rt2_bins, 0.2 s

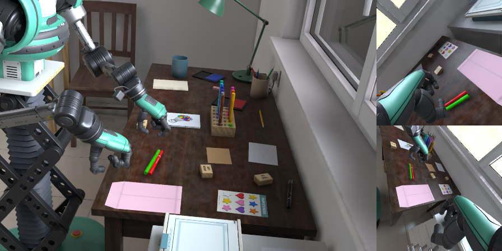R 348 -401 200, 0 0 -100, 76 65 0, 14, tips 18 26 107, 17 67 108, 7 44 74, -10 40 66, -21 39 60. L 409 -56 124, 0 6 -100, -99 15 1, 14, tips 18 -26 106, 17 -68 108, 6 -43 74, -10 -41 66, -22 -39 59. Base. Camera 543 -1279 780, -2 90 -44, 100 6 8

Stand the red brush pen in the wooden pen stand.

0 128 128 128 128 128 128 217 128 128 128 128 128 128 128 128 128 128 128 128 128 128 128 125 122 102 124 126 127 218 128 128 128 128 128 128 128 128 128 128 128 128 128 128 128 128 128 128
